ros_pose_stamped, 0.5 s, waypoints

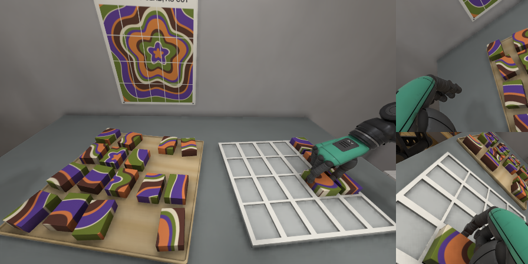R 392 -433 44, 0 0 -100, 8 100 0, 33, tips 15 13 124, 15 79 125, 6 45 63, -10 42 56, -22 42 51. L 444 385 226, 0 0 -100, -100 -1 0, 96, tips 15 12 123, 21 -106 124, 4 -106 125, -13 -107 122, -28 -104 102. Base. Head -10 23. Camera 180 -16 389, 81 -16 -56, -17 -98 3
right_pose: {position: {x: 0.3918, y: -0.4332, z: 0.0443}, orientation: {x: -0.038, y: -0.999, z: 0.001, w: 0.002}}
right_gripper: {position: 0.0334}
right_thumb: {thumb_x: 0.0152, thumb_y: 0.0135, thumb_z: 0.1241}
right_index: {index_x: 0.0151, index_y: 0.0792, index_z: 0.1253}
right_middle: {middle_x: 0.0062, middle_y: 0.0445, middle_z: 0.0630}
right_ring: {ring_x: -0.0104, ring_y: 0.0422, ring_z: 0.0562}
right_little: {little_x: -0.0220, little_y: 0.0419, little_z: 0.0510}
left_pose: {position: {x: 0.4436, y: 0.3849, z: 0.2256}, orientation: {x: 0.710, y: -0.704, z: 0.001, w: 0.001}}
left_gripper: {position: 0.0960}
left_thumb: {thumb_x: 0.0151, thumb_y: 0.0120, thumb_z: 0.1231}
left_index: {index_x: 0.0211, index_y: -0.1057, index_z: 0.1242}
left_middle: {middle_x: 0.0040, middle_y: -0.1062, middle_z: 0.1253}
left_ring: {ring_x: -0.0125, ring_y: -0.1069, ring_z: 0.1215}
left_little: {little_x: -0.0281, little_y: -0.1044, little_z: 0.1022}
base: {forward: 0.0000, left: 0.0000, turn_left: 0.000}
head: {pan: -0.174, tilt: 0.400}

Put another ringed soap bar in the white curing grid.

right_pose: {position: {x: 0.3926, y: -0.4332, z: 0.0387}, orientation: {x: -0.038, y: -0.999, z: 0.001, w: 0.002}}
right_gripper: {position: 0.0359}
right_thumb: {thumb_x: 0.0154, thumb_y: 0.0115, thumb_z: 0.1239}
right_index: {index_x: 0.0153, index_y: 0.0817, index_z: 0.1252}
right_middle: {middle_x: 0.0062, middle_y: 0.0446, middle_z: 0.0631}
right_ring: {ring_x: -0.0106, ring_y: 0.0424, ring_z: 0.0559}
right_little: {little_x: -0.0215, little_y: 0.0414, little_z: 0.0513}
left_pose: {position: {x: 0.4436, y: 0.3852, z: 0.2255}, orientation: {x: 0.710, y: -0.704, z: 0.001, w: 0.001}}
base: {forward: 0.0000, left: -0.0001, turn_left: 0.000}
